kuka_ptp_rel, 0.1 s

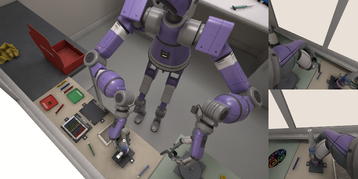R joints 73 26 -68 101 17 -66 109, 576 27 964, 25 58 -78, 92 -40 0, 14, tips 14 28 124, 16 70 125, 6 44 65, -10 41 57. L joints 50 55 -21 122 41 -70 87, 541 225 1078, 36 -55 -75, -84 -54 0, 20, tips 15 -29 125, 21 -64 125, 4 -65 125, -12 -60 122. Torso joints 478. Base. Camera 751 128 1737, -51 -22 -83, -45 89 4

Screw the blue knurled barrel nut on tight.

R: PTP_REL {A1 -0.38, A2 -0.74, A3 0.18, A4 -0.02, A5 -1.26, A6 -1.65, A7 1.36}
R: GRIP(0.1)
L: GRIP(5.1)
